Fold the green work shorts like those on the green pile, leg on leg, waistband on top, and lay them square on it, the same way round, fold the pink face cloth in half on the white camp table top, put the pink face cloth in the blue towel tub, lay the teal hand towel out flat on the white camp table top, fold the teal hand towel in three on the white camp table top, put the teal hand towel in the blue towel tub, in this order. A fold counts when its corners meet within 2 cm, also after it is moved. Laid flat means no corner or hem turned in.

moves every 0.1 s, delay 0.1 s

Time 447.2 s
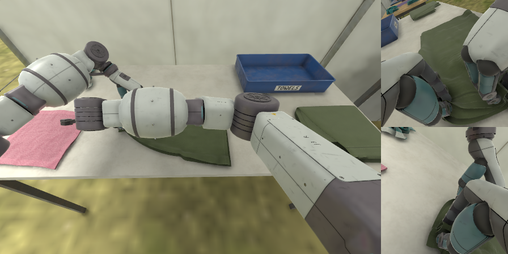C552 R423627357500599511499489599000t521545652i525569654m509556579e540580325 L431627382501598481400502508000t523447651i529429654m506432653e364575296 E500552

hold
Ri504480492
Rt503521492
hold
R500505502
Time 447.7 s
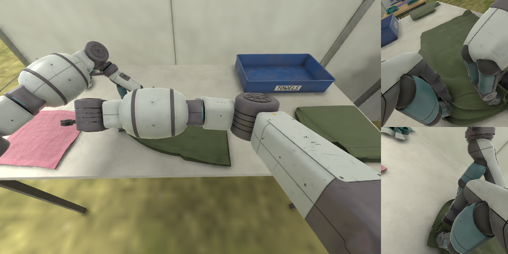C552 R423627357499599512499488599000t522546652i526569654m509556579e540580325 L431627382501598481400502508000t523447651i529429654m506432653e364575296 E500552

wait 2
R500503502500500499500 L499502501
R501500502 L500499501
R501496502499500499500 L501496500
R502493502 L501493500
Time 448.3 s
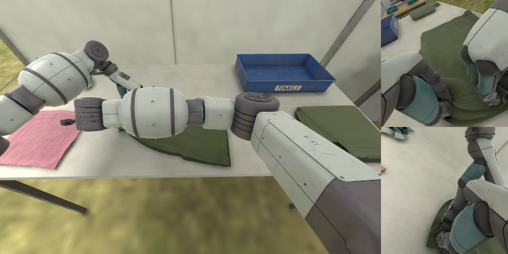C552 R424627357500599511499489599000t522546652i527569654m509556579e540580325 L431626382500598481400502508000t523447651i529429654m506432653e364575296 E500552

R503490501498500500500i501479491 L502491500
R503489501 L503490500
R504488501499500500500 L504491500
R505489501499500499500 L505491500
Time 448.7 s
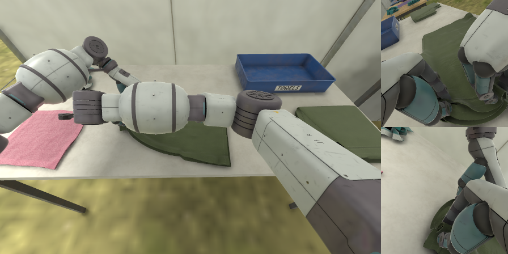C552 R425623357500600509499491600000t520547652i524569654m509556579e541578325 L432622382500598481400502508000t523447651i529429654m506432653e364574296 E500552

R506490501498500499500 L506492500499500500500i500515495
R507491500e506493503 L507492500
R508491500499500500500 L507493500
R508491500499500500500 L507493500t501481492i499515494m500505498
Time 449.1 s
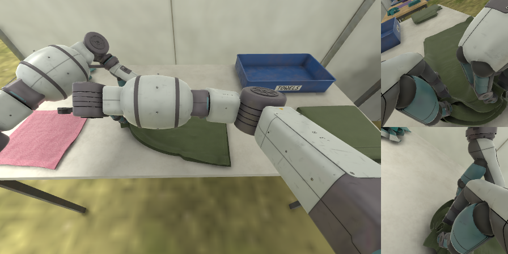C552 R428618357501600507499493600000t520547652i524569654m509556579e543576326 L435619382500598480400502508000t523447652i530430654m506432653e365573297 E500552

R507493499498500500500 L507494500
R506495500 L506495500
Lm500505498
R501499500 L501500500
